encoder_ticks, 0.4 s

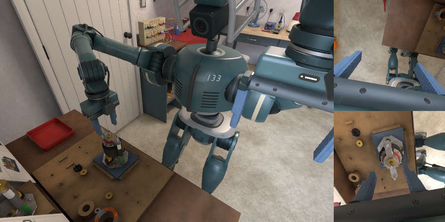R joints 124 51 -111 119 -69 85 -27, 383 -201 218, 1 0 -100, -100 0 -1, 55. L joints 156 43 -123 89 -45 109 -140, 380 258 448, 0 0 -100, 0 -100 0, 110. Torso joints 376. Base. Camera 635 229 640, -65 -45 -61, -58 82 1
3459,2631,781,3398,1259,3018,1738,55,3826,2532,654,3058,1535,3284,454,110,376,0,0,2048

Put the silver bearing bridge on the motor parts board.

3452,2646,776,3415,1248,3014,1744,55,3826,2532,654,3058,1534,3284,454,110,376,0,0,2048
